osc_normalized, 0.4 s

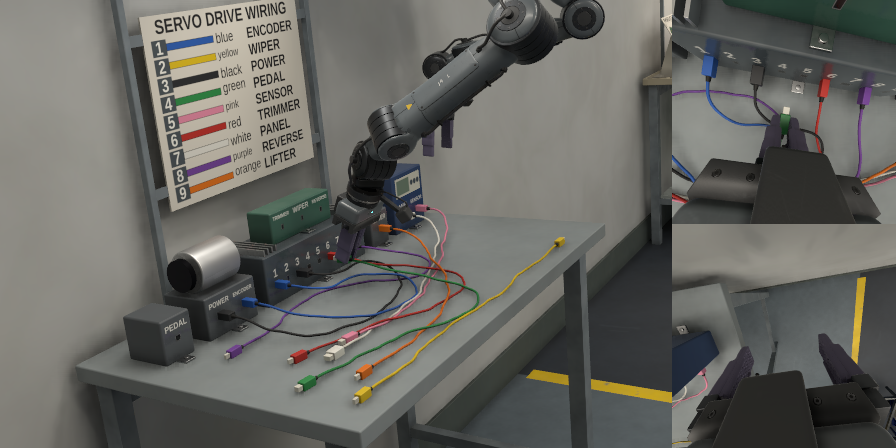R 221 -238 957, 9 -2 -100, -29 -96 -1, 94. L 298 417 890, 40 -14 -90, -32 -95 0, 13. Base. Camera -197 2014 1411, 29 -92 -27, -96 -27 -11

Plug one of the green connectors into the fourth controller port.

[0.000, 0.000, 0.000, 0.000, 0.000, 0.000, -1.00, 0.201, 0.002, -0.086, 0.000, 0.000, 0.000, 1.00, 0.000, 0.000, 0.000]
